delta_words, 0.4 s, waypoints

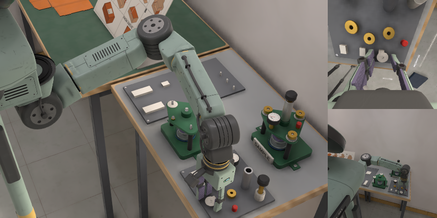R 129 982 694, 0 100 -1, 57 0 -82, 42. Base. Camera 1005, 1 69 72, 100 -1 0

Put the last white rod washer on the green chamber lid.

R right 1 tipaway 0 close 16 B499500500
